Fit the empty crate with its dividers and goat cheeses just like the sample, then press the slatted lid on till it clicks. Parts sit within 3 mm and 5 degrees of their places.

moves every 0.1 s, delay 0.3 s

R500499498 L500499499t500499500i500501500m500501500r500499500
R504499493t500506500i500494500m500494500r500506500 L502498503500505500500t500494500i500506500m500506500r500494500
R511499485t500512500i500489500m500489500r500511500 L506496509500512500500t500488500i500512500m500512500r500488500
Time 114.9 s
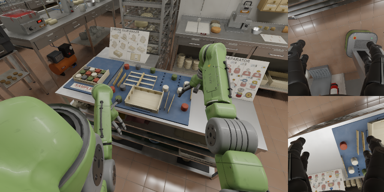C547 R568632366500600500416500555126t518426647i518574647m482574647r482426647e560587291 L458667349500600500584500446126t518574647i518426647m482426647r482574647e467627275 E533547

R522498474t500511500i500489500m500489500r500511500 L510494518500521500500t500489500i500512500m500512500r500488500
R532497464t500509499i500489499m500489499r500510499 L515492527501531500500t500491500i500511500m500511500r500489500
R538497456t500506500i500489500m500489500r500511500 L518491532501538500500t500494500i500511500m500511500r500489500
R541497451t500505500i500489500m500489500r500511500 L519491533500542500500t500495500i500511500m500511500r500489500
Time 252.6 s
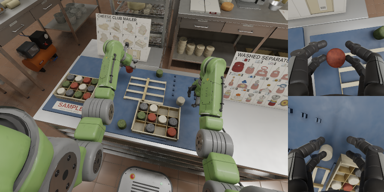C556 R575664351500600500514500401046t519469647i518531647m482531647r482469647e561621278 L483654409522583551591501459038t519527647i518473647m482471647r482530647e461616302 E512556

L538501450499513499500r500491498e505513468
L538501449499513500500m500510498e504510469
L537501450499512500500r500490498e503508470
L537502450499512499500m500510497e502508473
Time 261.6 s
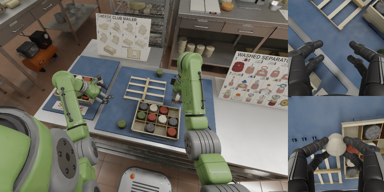C556 R542656348501600501472501404030t519477646i518523646m482523646r482477646e549621275 L448662358546584529554500416055t519535647i518464647m482464647r482536647e450624270 E512556

R446503464499498501500
R446504464499497500500
R448505465
R454506468500498501500
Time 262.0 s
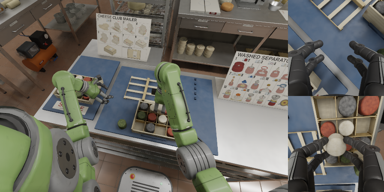C556 R519657333500600501475501403030t519477646i518523646m482523646r482477646e543623264 L448662359546584529554500416055t519535647i518464647m482464647r482536647e450624271 E512556

R465506476
R477504484499499501500
R489502491
hold
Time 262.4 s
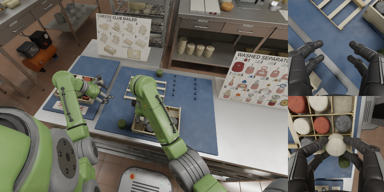C556 R499659320501600501478501402030t519477646i518523646m482523646r482477646e538625259 L449662359546584529554500416055t519535647i518464647m482464647r482536647e450625271 E512556

hold
hold
R501504499
R501510499
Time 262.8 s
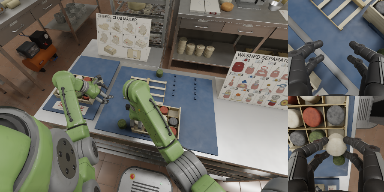C556 R496660318500600500479500402030t519477646i518523646m482523646r482477646e537625258 L449662359546584529554500416055t519535647i518464647m482464647r482536647e450624271 E512556

R501515499e502508498
R501518499e502506496
R501519499e503505495
R501517499e502508497 Le500499500
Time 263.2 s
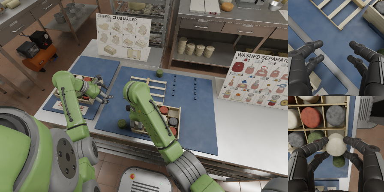C556 R496664318500600500479500402030t519477646i518523646m482523646r482477646e537628258 L449662359546584529554500416055t519535647i518464647m482464647r482536647e450625271 E512556

R500513499e501507497
R500509499t500503499i500496499m500495499r500505499e501506499 Le500499500
Rt500501500i500499500m500498500r500502500
Rt500499500i500501500m500501500r500499500
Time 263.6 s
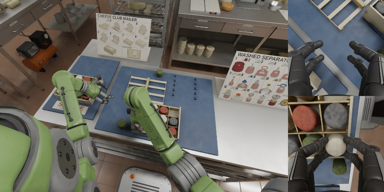C556 R496671318500600500479500402030t519477646i518523646m482523646r482477646e538630257 L449661359546584529554500416055t519535647i518464647m482464647r482536647e450624271 E512556

R501499499t500499500i500501500m500501500r500499500
Rt500498500i500502500m500502500r500498500
Rt500497500i500502500m500502500r500497500
Rt500497500i500503500m500503500r500497500
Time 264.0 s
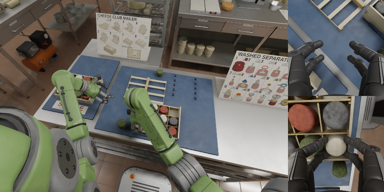C556 R496672318500600500479500402033t519476646i518525646m482525647r482475646e538630257 L449661359546584529554500416055t519535647i518464647m482464647r482536647e450623271 E512556

Rt500497500
Ri500502500m500502500r500498500
hold
R501497499t500497500i500503500m500503500r500497500
R501489499
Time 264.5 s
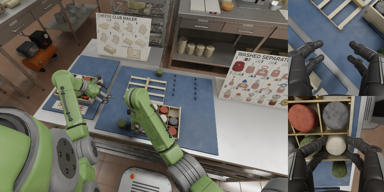C556 R496672318500600500479500402040t519472646i518528646m482528647r482472647e538630257 L449661359546584529554500416055t519535647i518464647m482464647r482536647e450623271 E512556

R498481499
R483476500500502500500e490478508 Le500501500
R467475502500504500500e481474514 Le500502500
R457483504500504500500
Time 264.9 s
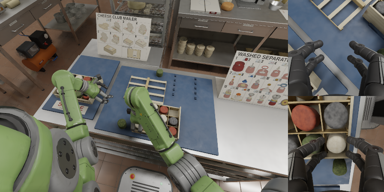C556 R496668318500600500479500402045t519469646i518530646m482530647r482470647e537628257 L449661359546584529554500416055t519535647i518464647m482464647r482536647e450623271 E512556

R454495504500504500500
R463501504500504501500
R476504502501503501500
R490503500
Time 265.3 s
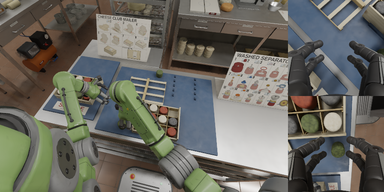C556 R479663320501600500473500404045t519469646i518531646m482531647r482469647e527622264 L449663359546584529554500416055t519535647i518464647m482464647r482536647e450625271 E512556

hold
R501499498
hold
R500501499
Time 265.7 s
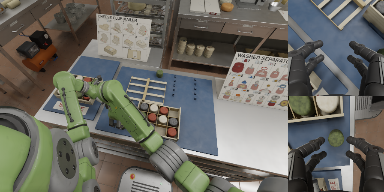C556 R472664321500600500471500404045t519469646i518531646m482531647r482469647e523622266 L449663358546584529554500416055t519535647i518464647m482464647r482536647e450625270 E512556

R500504499
R501508499
R501513499
R502517499
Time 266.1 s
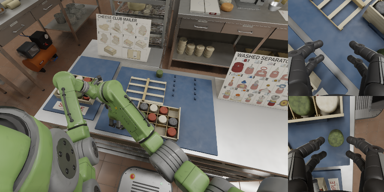C556 R472665321500600500471500404045t519469646i518531646m482531647r482469647e523623266 L449663359546584529554500416055t519535647i518464647m482464647r482536647e450625271 E512556

R501518499
R501515499
R501511499
R501508499t500502500i500498500m500497500r500503500
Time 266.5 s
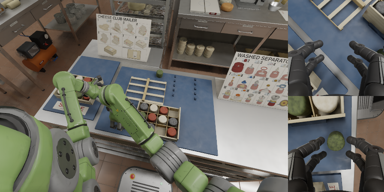C556 R472672321500600500471500404045t519469646i518531646m482531647r482469647e524626266 L449662359546584529554500416055t519535647i518464647m482464647r482536647e450625271 E512556

Rt500508500i500492500m500491500r500508500
Rt500512500i500489500m500489500r500511500
Rt500503499i500495499m500495499r500505499
Rt500503499i500494498m500493498r500507498
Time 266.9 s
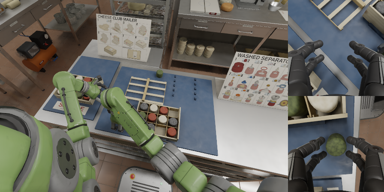C556 R472676321500600500471500404041t519472646i518528646m482528647r482472647e524628265 L449663359546584529554500416055t519535647i518464647m482464647r482536647e450625271 E512556

hold
R500498499m500495498 L502499500
R500488499i500497500m500496499r500504499 L507499503500499500500
R502476499 L514499508500498500500
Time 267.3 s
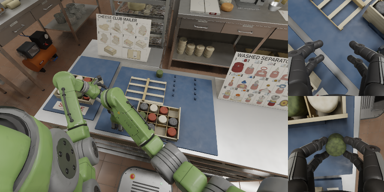C556 R472676321500600500471500404031t519476646i518523646m482523646r482476646e524628265 L449662359546584529554500416055t519535647i518464647m482464647r482536647e450625271 E512556

R507464500 L523498514500496500500
R515458502i500496499r500505499 L531498520500494500500
R535468507499499500500m500495498 L537497525501493500500
R554483511 L541497529501493500500
